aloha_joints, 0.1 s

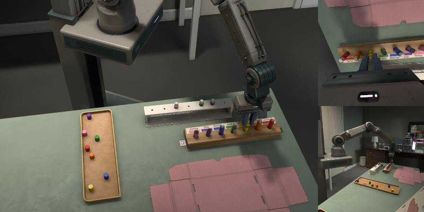R joints 7 60 -26 74 30 53 21, 647 -229 79, 1 1 -100, -87 -50 -1, 15. Torso joints 556. Base. Camera 659 -1085 1091, -24 61 -76, 93 37 0
[0.114, 1.045, -0.461, 1.291, 0.517, 0.916, 0.359, 0.13, 0.556, 0.000, 0.000, 0.000]

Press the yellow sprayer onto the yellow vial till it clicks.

[0.116, 1.053, -0.456, 1.296, 0.520, 0.903, 0.355, 0.00, 0.556, 0.000, 0.000, 0.000]
